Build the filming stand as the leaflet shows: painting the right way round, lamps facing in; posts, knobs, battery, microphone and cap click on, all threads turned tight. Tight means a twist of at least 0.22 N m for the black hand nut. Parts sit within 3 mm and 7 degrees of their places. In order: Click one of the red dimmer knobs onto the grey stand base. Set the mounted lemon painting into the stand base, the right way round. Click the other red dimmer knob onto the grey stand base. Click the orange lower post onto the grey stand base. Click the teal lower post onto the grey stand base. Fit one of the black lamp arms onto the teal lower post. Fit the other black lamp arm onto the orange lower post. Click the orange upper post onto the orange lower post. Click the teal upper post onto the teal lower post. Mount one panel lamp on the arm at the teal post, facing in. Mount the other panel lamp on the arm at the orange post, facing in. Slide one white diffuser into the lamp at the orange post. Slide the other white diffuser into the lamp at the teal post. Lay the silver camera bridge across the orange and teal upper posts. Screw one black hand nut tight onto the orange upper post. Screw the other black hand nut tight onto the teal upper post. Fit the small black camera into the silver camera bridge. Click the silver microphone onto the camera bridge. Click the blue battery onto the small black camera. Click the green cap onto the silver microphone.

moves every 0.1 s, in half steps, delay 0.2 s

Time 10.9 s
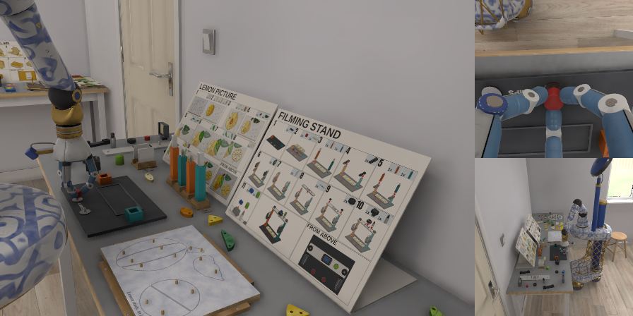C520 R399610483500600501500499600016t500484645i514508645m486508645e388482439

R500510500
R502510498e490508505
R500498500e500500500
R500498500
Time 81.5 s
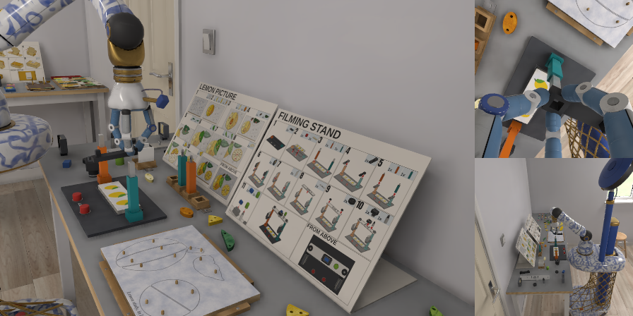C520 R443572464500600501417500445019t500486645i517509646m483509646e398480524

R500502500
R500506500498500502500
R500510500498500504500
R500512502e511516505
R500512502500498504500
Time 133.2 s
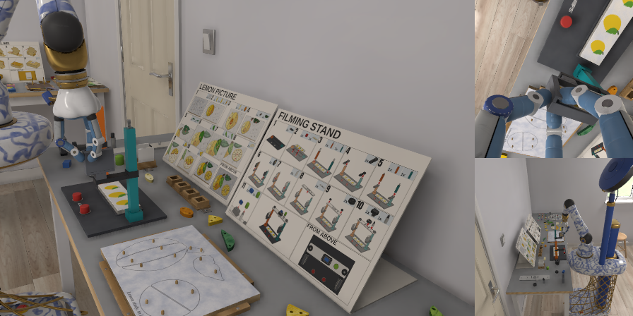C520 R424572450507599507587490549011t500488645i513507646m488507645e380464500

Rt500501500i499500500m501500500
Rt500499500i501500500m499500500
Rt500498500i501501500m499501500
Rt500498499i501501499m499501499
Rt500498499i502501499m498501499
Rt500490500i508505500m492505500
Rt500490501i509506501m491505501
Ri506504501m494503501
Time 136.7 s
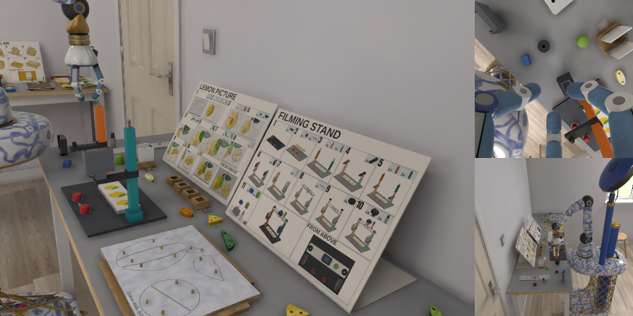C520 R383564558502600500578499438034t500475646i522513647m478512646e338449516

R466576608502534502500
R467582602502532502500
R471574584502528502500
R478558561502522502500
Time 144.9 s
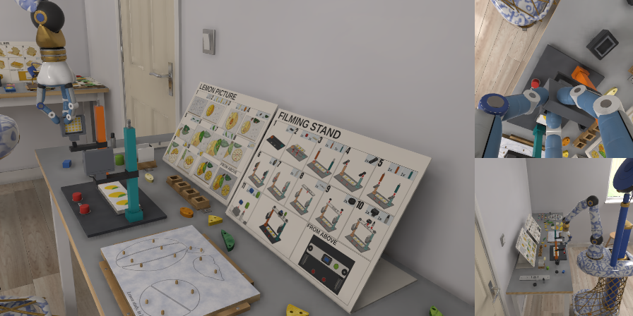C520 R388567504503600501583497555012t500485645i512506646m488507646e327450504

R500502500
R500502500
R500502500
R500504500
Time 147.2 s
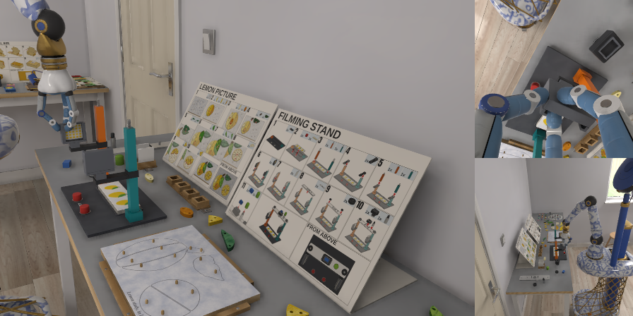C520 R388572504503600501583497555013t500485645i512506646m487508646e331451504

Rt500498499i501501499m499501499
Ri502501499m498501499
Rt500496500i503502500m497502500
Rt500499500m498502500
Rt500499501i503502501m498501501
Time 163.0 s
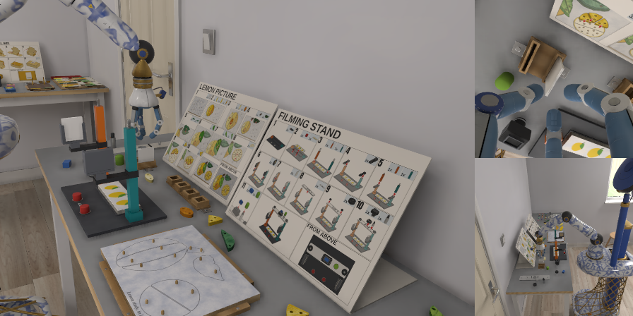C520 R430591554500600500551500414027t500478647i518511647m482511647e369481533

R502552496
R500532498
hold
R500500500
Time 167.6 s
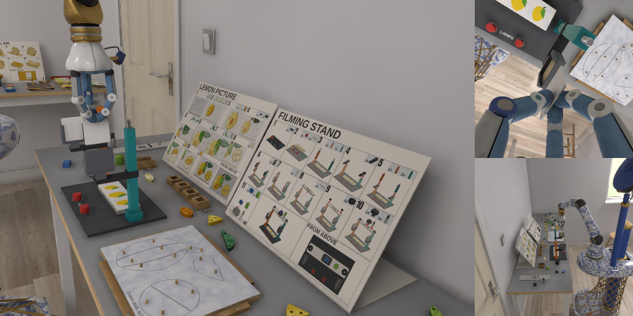C520 R428552454503600497556496417000t500491646i506505645m495505646e358465491

R496508500506502503500i479486483m521486483
R498508500504500502500
R500506500
R500502500502500500500
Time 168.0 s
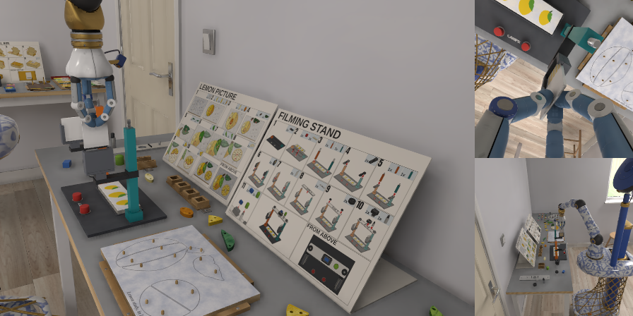C520 R427554455500600502555502417000t500491646i506505645m495505646e360466488

R500502500
R500502500
R500504500
hold
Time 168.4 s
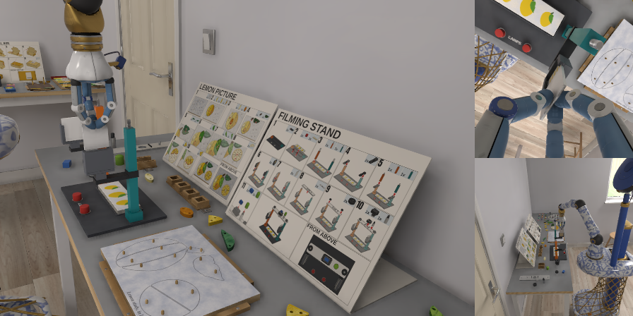C520 R427555454500600503555503417000t500491646i506505645m495505646e360466488

R500504500
R498506500
R498508500
R500510500
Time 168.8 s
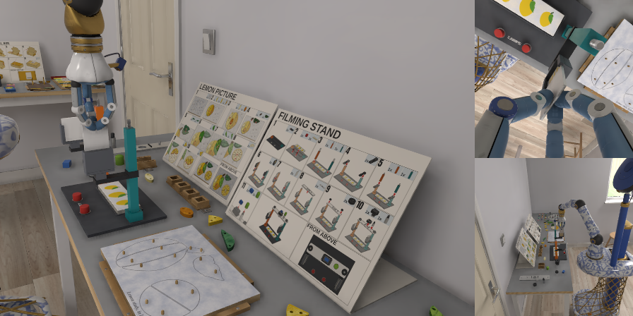C520 R427556454500600503555502417000t500491646i506505645m495505646e360467488

R500512500
R500512500
R500510500
R500510500
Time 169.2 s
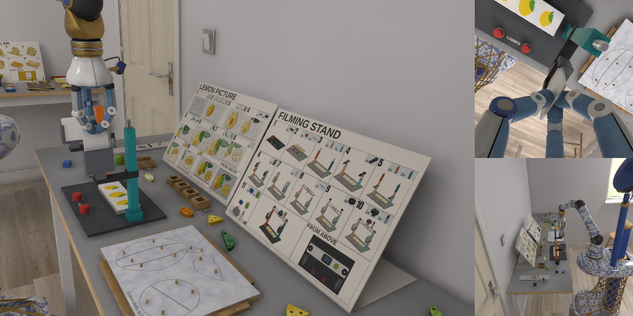C520 R427558454500600503555503417000t500491646i506505645m495505646e361467487

R500512500
R500512500
R500510500
R500510500
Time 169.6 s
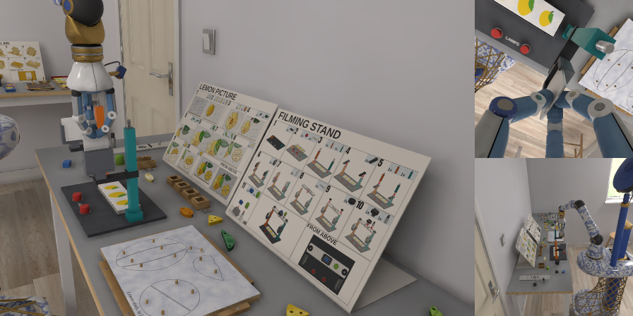C520 R427561454500600503555503417000t500491646i506505645m495505646e362468487

R500512500
R500512500
R500510500
R500510498
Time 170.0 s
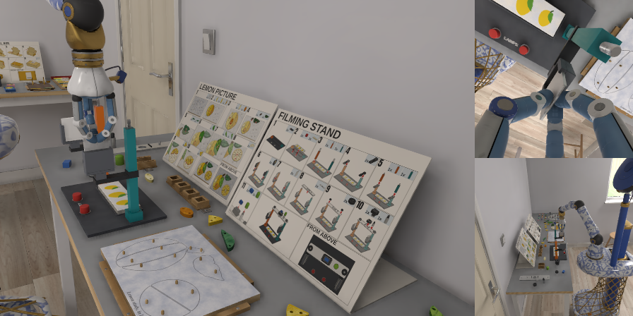C520 R427563454500600503555503417000t500491646i506505645m495505646e362469487

R500510498
R500510500
R500506500
R500504500
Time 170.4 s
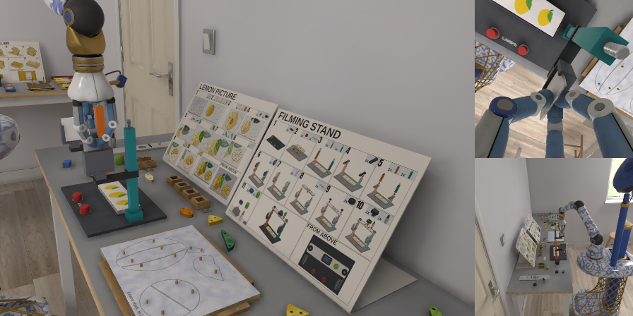C520 R427565454500600503555503417000t500491646i506505645m495505646e363469487

R500502500
R500502500
R500502500
R500504500
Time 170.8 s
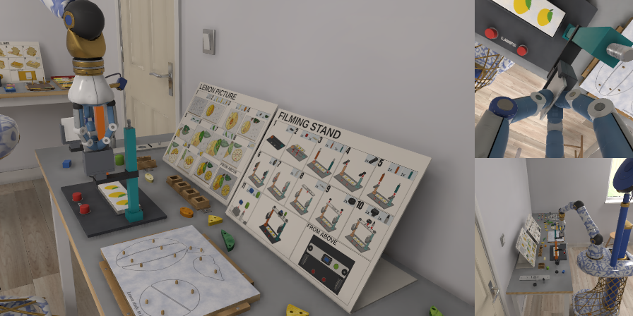C520 R427566454500600503555503417000t500491646i506505645m495505646e363470487

hold
R500500500
hold
hold
R500500500
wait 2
Rt500515492i484489488m516489488
Rt500505498i494496497m506496497
Rt500499500i501500500m499500500
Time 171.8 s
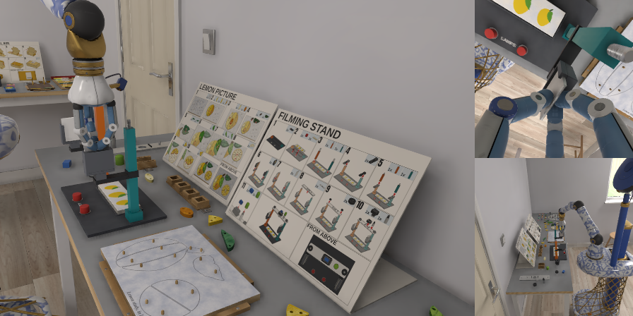C520 R427567454500600503555503417000t500491646i506505645m495505646e363470487

Rt500499500i501501500m499501500
Rt500499499i501501499m499501499
Rt500499499i502501499m498501499
Rt500495499i505502500m495502500
Rt500492500i507503501m492503501
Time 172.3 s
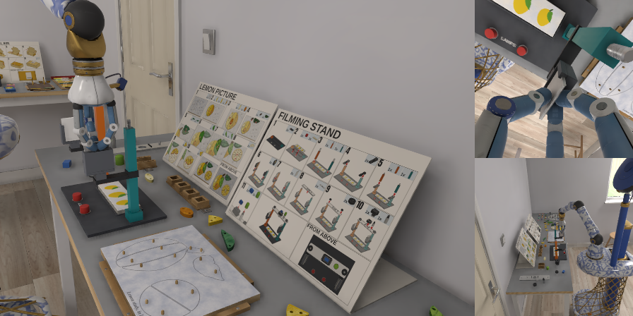C520 R427567454500600503555503417005t500488647i507506646m493506646e363470487

Rt500494500i507503501
Rm495502501
Rm496501501
Rm496501500
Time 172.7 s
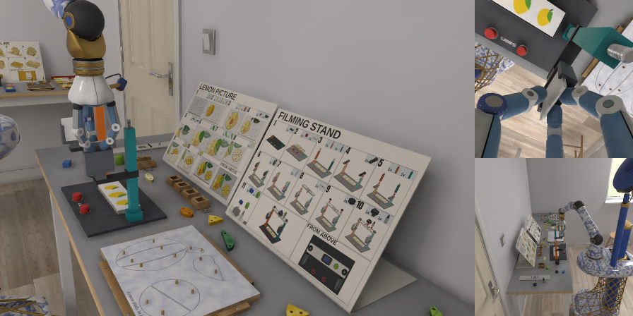C520 R427567454500600503555503417018t500481646i514509646m487509646e363470487

hold
Rm497501501
R500496500m500500501
R500482500
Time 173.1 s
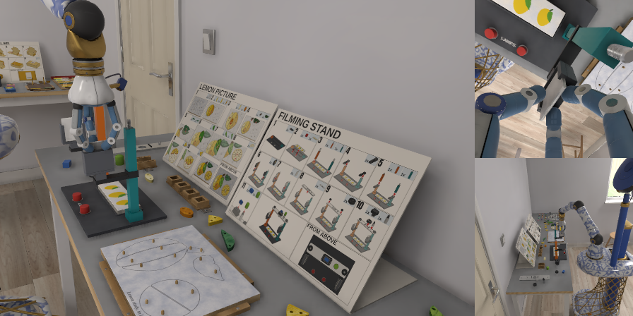C520 R427567454500600503555503417021t500481646i515510646m483509646e363470487

R500468500
R500460500
R500464502
R500478500
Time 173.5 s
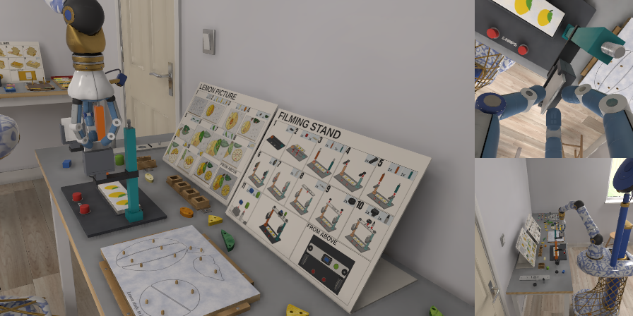C520 R427562454500600503555502417021t500481646i515510646m483509647e362468487

R500492500
hold
hold
Ri501500501
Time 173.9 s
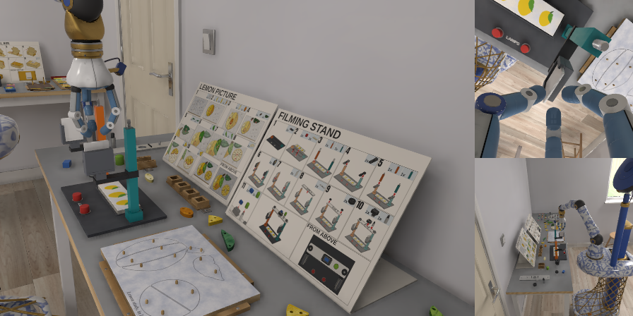C520 R427558454500600503555502417021t500481646i515510646m483509647e361467488

Rt500491504i509504504m493505503
Rt500472506i526514506m475515505
Rt500449503i543525503m457525503
Rt500450498i546527497m453527497
Rt500464494i534520494
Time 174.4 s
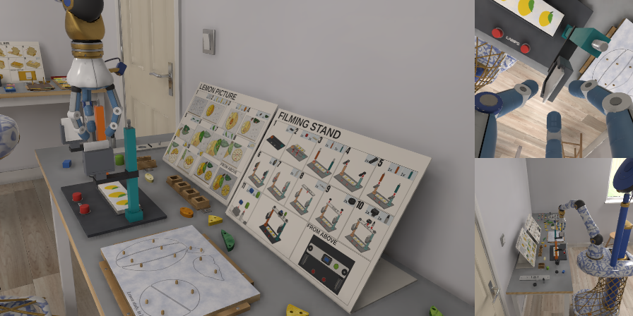C520 R427558454500600503555503417071t500455653i537521653m463522652e361467488

Rt500482495
Ri507504497
hold
hold
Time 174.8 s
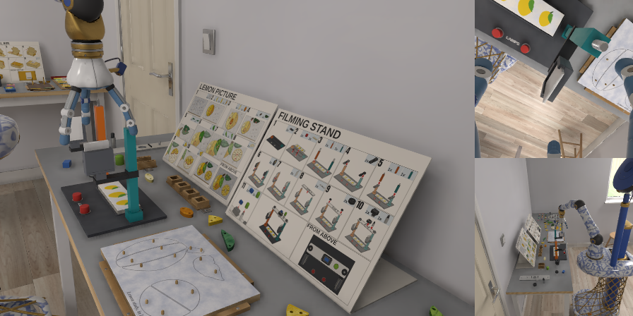C520 R427558454500600503555503417142t500418647i570541647m430540647e361467487

R513484513498500500500t500506500i498499500m501499499
R523468530498496500500t500513500i493496500m506496499
R519464566498484502500t500512500i490494500m509494500
R505470598498470502500t500510500i490494500m510494500
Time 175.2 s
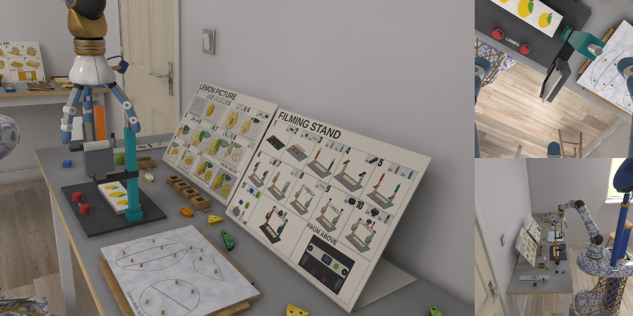C520 R430555457500600502556502417139t500424647i568540647m432539647e361467489

R483482621498460502500t500506500i491494500m510494500
R465498625498456504500t500505500i490494500m510495500
R457510623501454506500t500504500i490494500m510495500
R455518624501454506500t500505500i490495500m510495500
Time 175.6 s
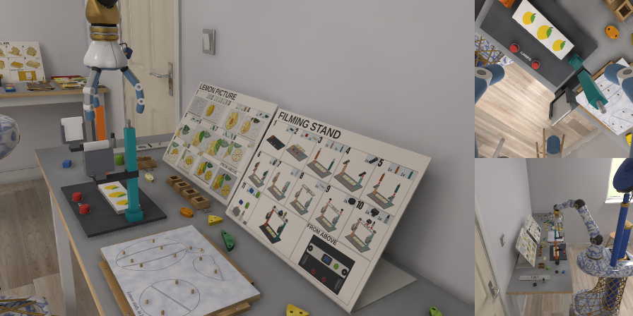C520 R427551480498600500576501435113t500435647i556532647m444532647e355461498

R459524625500454504500t500506500i490494500m510494500
R465530625500456504500t500508500i490494500m510494500
R473536626501460506500t500508499i490494498m510494498
R479540625501462506500t500509499i491495495m509495495
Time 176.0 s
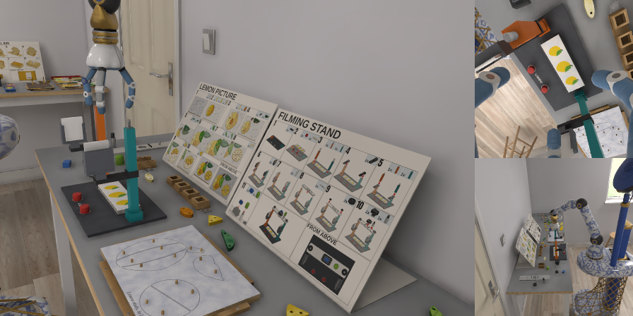C520 R418556506495600498593504464091t500442647i544525647m456525647e349458506

R483546625503464506500t500508500i496498498m504497498
R489550624503466506500t500508500i497498497m503498497
R495552621502466504500t500510496
R495556619502468504500t500504500i492496497m508496497
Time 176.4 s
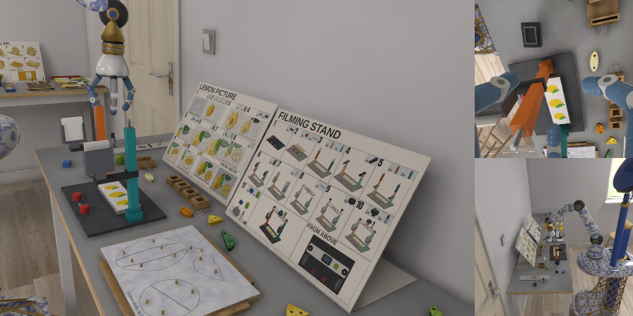C520 R414566532492600496599508490072t500452647i536521644m464521644e354461515

R495558619502468504500i499500499m501500499
R495558619502468504500t500502499
R495558619502468504500t500509497i495497498m505497498e542556556
R495558617502468504500t500502498i502501501m498501501e538562556
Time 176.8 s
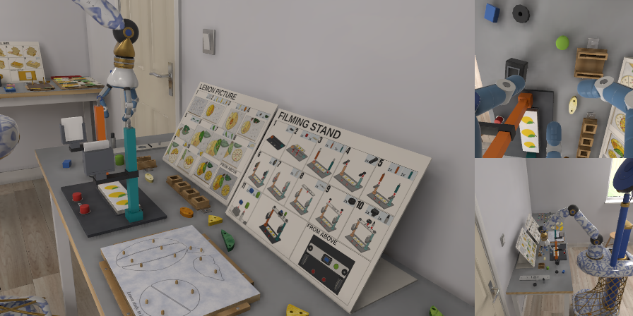C520 R412578558489599494598511514063t500457646i533519641m467519641e362470526

R496560615502468504500t500501500i498499500m502499500e535570563
R494562615502468504500t500498498i504502501m496502501e529576565
R494564611502470504500
R495562601504470504500
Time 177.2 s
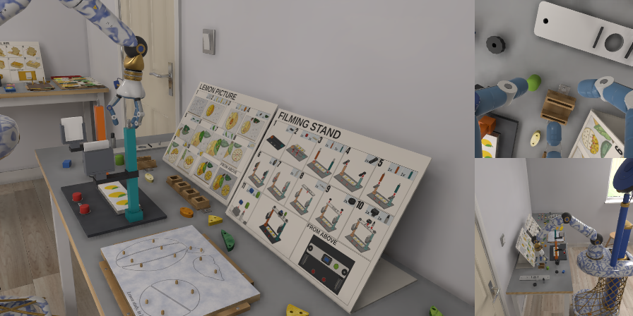C520 R411590582487599492592515537060t500461644i532519642m468519642e370485540

R498554571504478502500
R500544538502486500500
R502524514
hold
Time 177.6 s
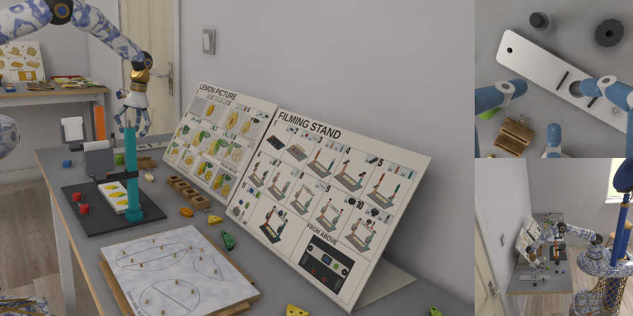C520 R410602598486599491584517551063t500460641i534520642m466520642e373501550

hold
hold
R500500500
R500502500
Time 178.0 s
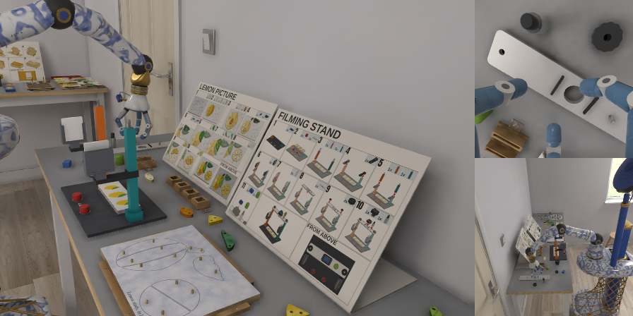C520 R410603599486599491584516552063t500460641i534520642m466520642e373501551

R502516500502500500500
R502530500
R502536500
R502534498
R502522498
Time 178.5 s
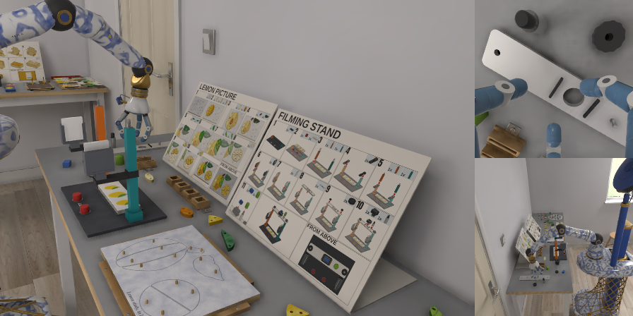C520 R410607599486599492584516552063t500460641i534520642m466520642e374505551

R502508500502498498500
R500500500
R498498498500500500500
hold
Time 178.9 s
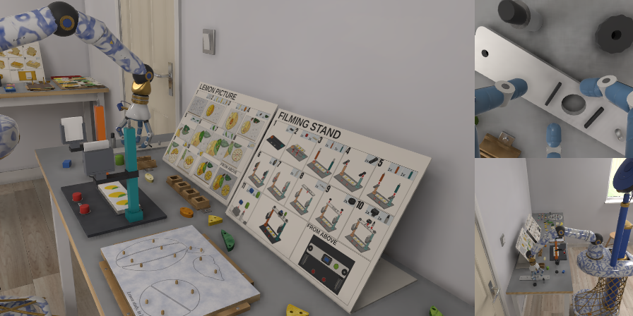C520 R410611599487599492584515553063t500460641i534520642m466520642e374506552

hold
R500500500
R500502500
R500504500
hold
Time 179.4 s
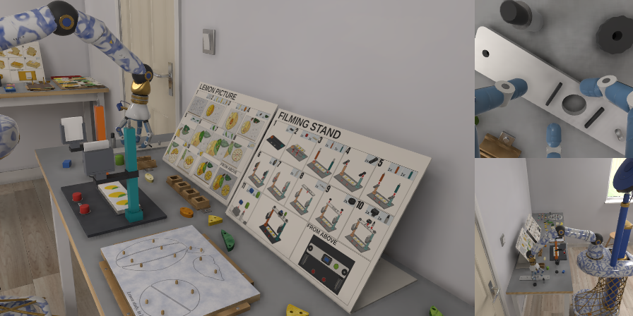C520 R410611599487599492584515552063t500460641i534520642m466520642e374506552

R500504500
R500504500
R500504500
R500502500
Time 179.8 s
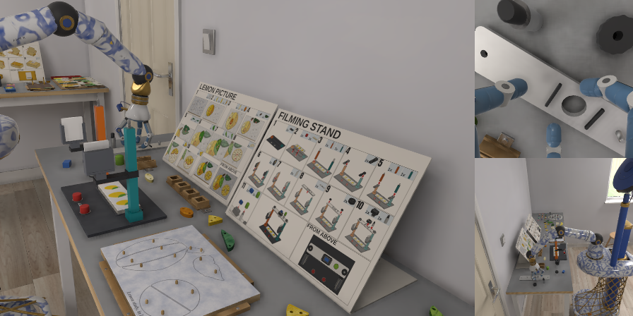C520 R410612599487599492584515552063t500460641i534520642m466520642e374507552

R500504500
hold
R500504500
hold
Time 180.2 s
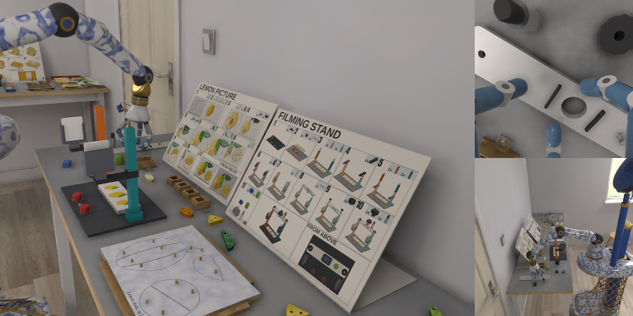C520 R410613599487599492584515552063t500460641i534520642m466520642e375507552

R500504500
hold
R500504500
R500504500
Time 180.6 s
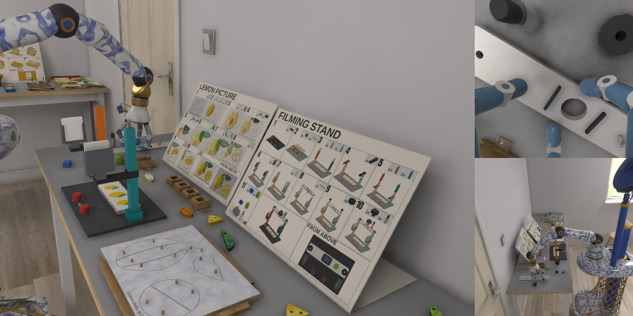C520 R410614599487599492584515552063t500460641i534520642m466520642e375508552

R500504500
R500504500
R500504500
R500504500
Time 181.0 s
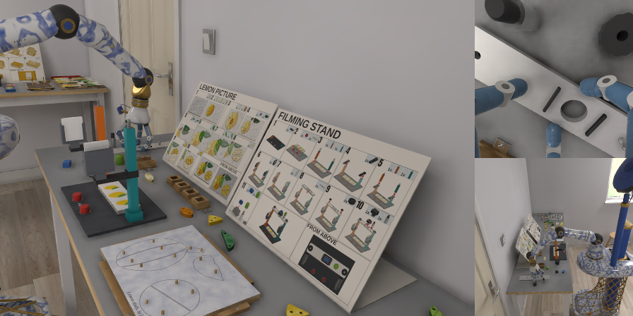C520 R410615599487599492584515552063t500460641i534520642m466520642e375509552

R500498500
Rm500501501
hold
hold
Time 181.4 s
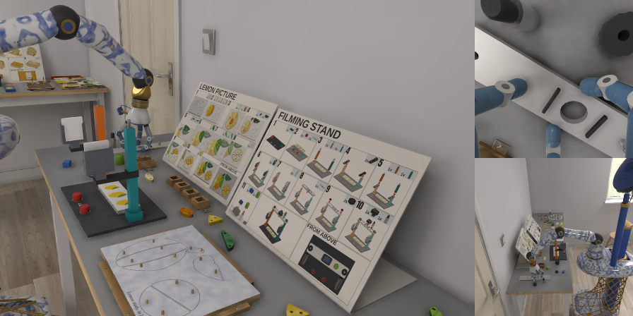C520 R410615599487599492584515552064t500460641i535520642m465520642e375509552

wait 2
R500502498t500503497i496498495m505498495
Rt500505494i496498494m505497494
R500504500i499500498m500500501
Ri501501503m498501503
Rt500501499
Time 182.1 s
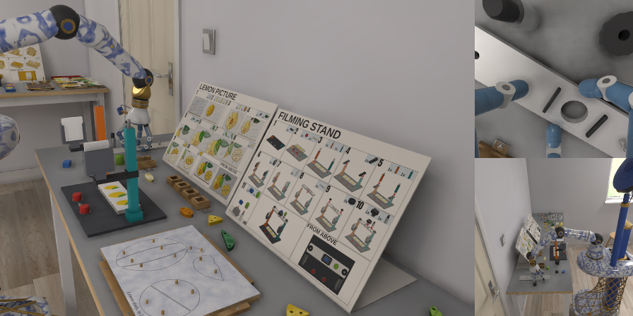C520 R410615599487599492584515552058t500464637i533518638m468518638e375509552

Rt500501499
Rt500502498
Rt500502498i499500500
Rt500502498
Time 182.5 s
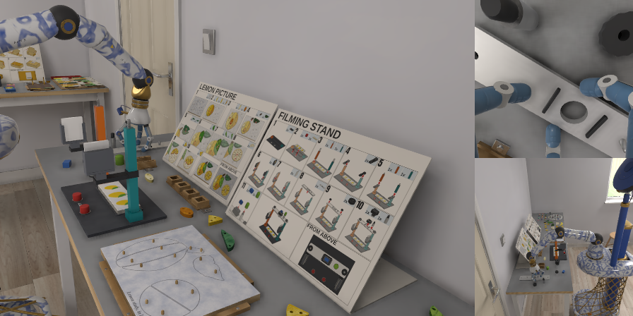C520 R410615599487599492584515552059t500466635i534519641m465519642e375509552

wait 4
Rt500500503i496498499m505498499
Rt500504503i486492496m515492496
Rt500512498i475486489m526486489
Rt500518493i468483483m532483483
Rt500512495i472488486m529487486
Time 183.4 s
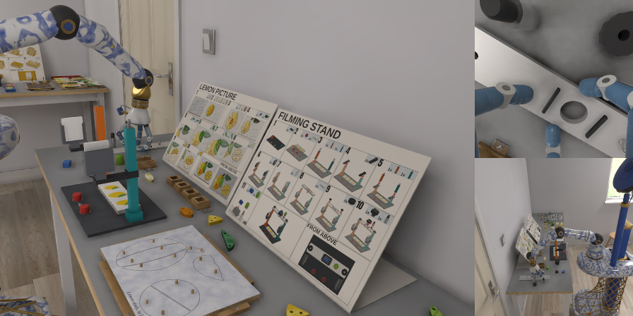C520 R411615599487599492584515552053t500470635i533517641m467517641e375509552

Rt500505498
Rt500500501i471494486m529494487
Ri470494485m530494486
hold
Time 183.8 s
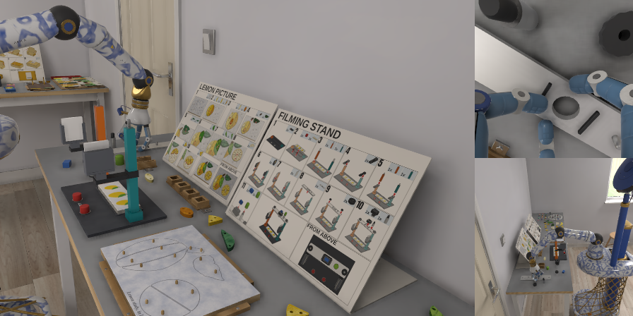C520 R411615599487599492584515552038t500484630i532508639m468507639e375509552

Ri470494485
hold
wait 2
R500490500503500494500
R500482498507500487500
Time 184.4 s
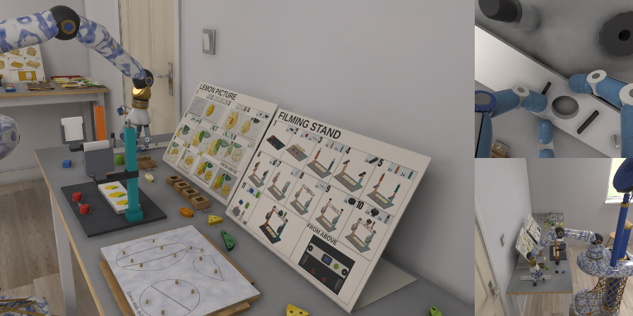C520 R411615599487599492584515552038t500484631i532507639m468506639e375509552

R498476498508500485500
R498472498508500485500
R500464500507500489500
R500452500503502494500
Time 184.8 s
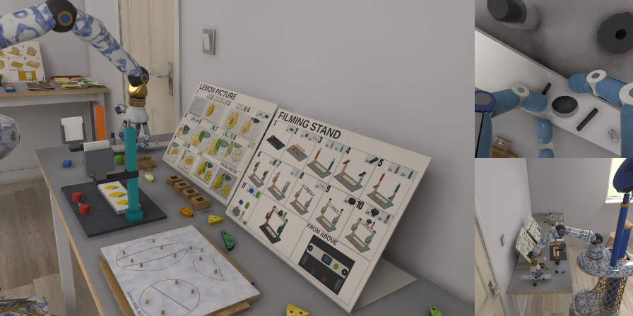C520 R410612599495600497585506553038t500484631i532506639m468505639e372500551

R500430498502510498500
R500410496500518500500
R499398488500524500500
R497398476500530500500
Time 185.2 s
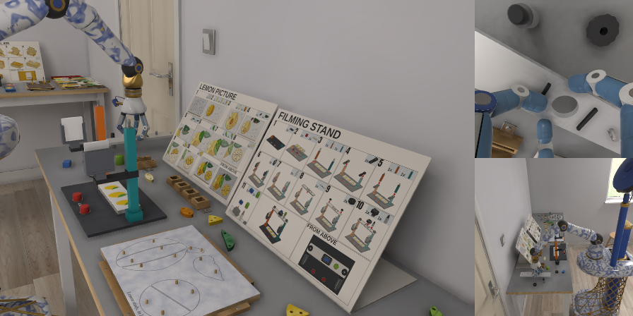C520 R410601598500600500587500549038t500484631i532506639m468505639e368490548

R498404460500536500500
R496412446500538500500
R494424430498540502500
R495432420498542502500
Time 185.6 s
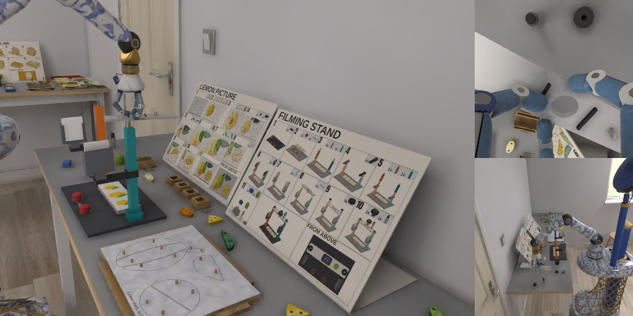C520 R410580592500600500596500528038t500484631i532506639m468505639e361476540

R494442412498544500500
R494450408498544500500
R492452408500544502500
R492452406500546502500
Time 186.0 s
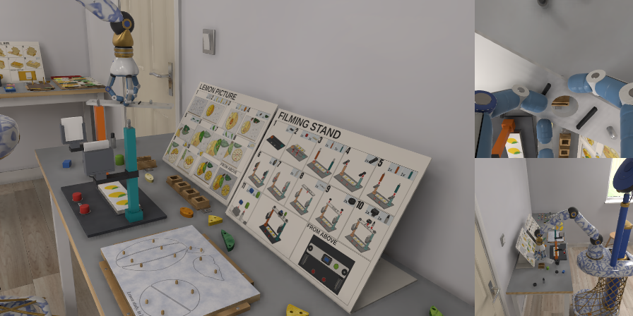C520 R409567575500600500600500497038t500484631i532506639m468505639e352465530

R492452404498546500500
R492452406498544500500
R494452408498544500500
R494452404498544500500
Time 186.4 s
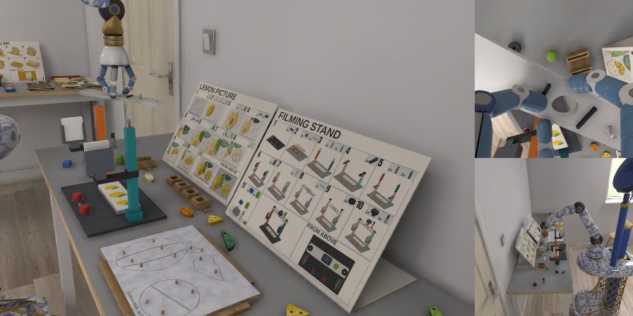C520 R407558556500600501594500465038t500484631i532506639m468505639e343457521

R492454406498542502500
R492452406498540502500
R494454408498538500500
R494454406498534500500
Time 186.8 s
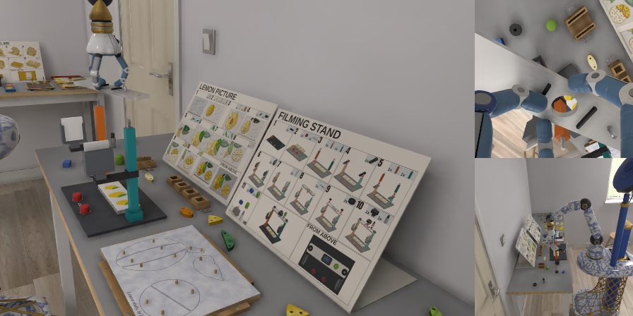C520 R406548536500600501578500438038t500484631i532506639m468505639e335452513

R492458404498530500500
R492464406498528500500
R494488424498518500500
R496510448498508500500
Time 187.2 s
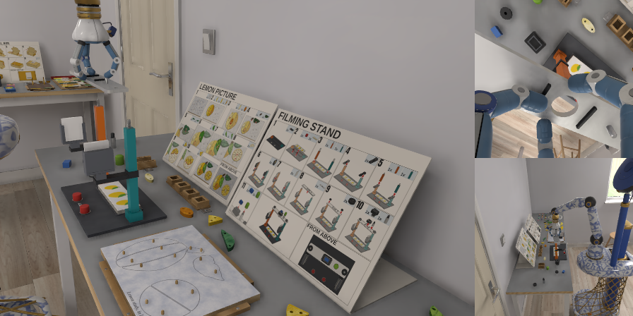C520 R404540516500600500561500420038t500484631i532506639m468505639e328450507

R499514476
hold
hold
hold
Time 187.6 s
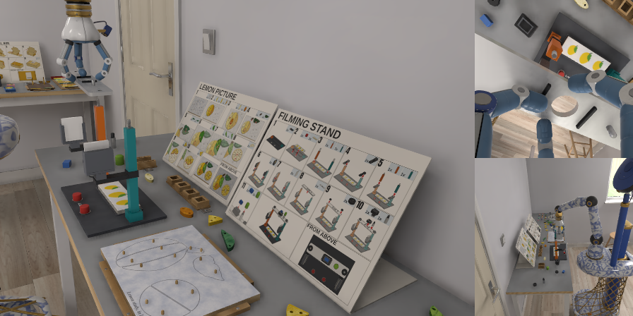C520 R404541507500600500556500417038t500484631i532506639m468505639e328450506

R517500486498500500500
R535504472496500498500
R552506460496500496500
R559508455496498496500
